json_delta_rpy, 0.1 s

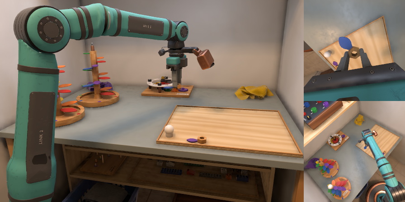R 620 -380 180, 0 -1 -100, 95 -31 0, 32. Base. Camera -456 -512 456, 93 22 -31, 21 -98 -4

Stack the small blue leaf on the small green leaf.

{"arm": {"position": {"x": 11.3, "y": 22.4, "z": 12.5}, "rotation": {"roll": 0.0, "pitch": 0.0, "yaw": 2.6}, "grip": 0.27}}
